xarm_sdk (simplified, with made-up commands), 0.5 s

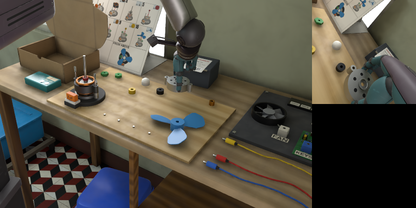R 537 -296 78, 2 0 -100, 98 17 2, 67, tips 15 4 125, 24 86 125, 6 85 125, -10 40 61, -21 39 55. Base. Camera -455 -411 583, 84 16 -51, 20 -98 3
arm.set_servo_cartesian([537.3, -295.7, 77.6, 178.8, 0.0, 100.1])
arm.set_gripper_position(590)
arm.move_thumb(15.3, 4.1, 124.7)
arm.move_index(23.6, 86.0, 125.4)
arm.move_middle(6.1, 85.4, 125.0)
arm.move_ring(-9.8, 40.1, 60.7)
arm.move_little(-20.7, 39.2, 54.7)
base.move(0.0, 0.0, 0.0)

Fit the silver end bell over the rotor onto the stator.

arm.set_servo_cartesian([512.2, -183.5, 141.0, 178.8, 0.0, 100.0])
arm.set_gripper_position(459)
arm.move_thumb(15.4, 26.0, 123.7)
arm.move_index(22.6, 74.7, 124.7)
arm.move_middle(6.1, 74.1, 123.2)
arm.move_ring(-9.7, 41.1, 56.9)
arm.move_little(-20.9, 40.0, 52.1)
base.move(0.1, 0.0, 0.0)
